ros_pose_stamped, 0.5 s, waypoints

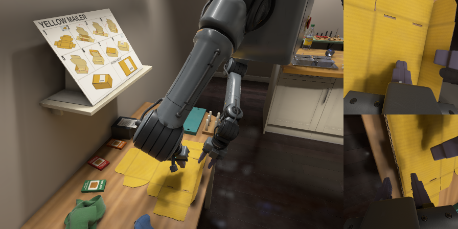R 143 85 879, 36 10 -93, 89 25 37, 40. L 225 146 874, -9 -41 -91, -94 -26 21, 0. Base. Camera -139 789 1569, 47 -72 -51, -84 -55 0
right_pose: {position: {x: 0.1434, y: 0.0850, z: 0.8790}, orientation: {x: 0.592, y: 0.783, z: 0.152, w: 0.116}}
right_gripper: {position: 0.0400}
left_pose: {position: {x: 0.2252, y: 0.1459, z: 0.8741}, orientation: {x: 0.790, y: -0.575, z: 0.085, w: 0.194}}
left_gripper: {position: 0.0000}
base: {forward: 0.0000, left: 0.0000, turn_left: 0.000}

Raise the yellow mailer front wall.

right_pose: {position: {x: 0.1496, y: 0.0857, z: 0.8655}, orientation: {x: 0.589, y: 0.785, z: 0.152, w: 0.115}}
right_gripper: {position: 0.0000}
left_pose: {position: {x: 0.2251, y: 0.1459, z: 0.8739}, orientation: {x: 0.790, y: -0.575, z: 0.086, w: 0.194}}
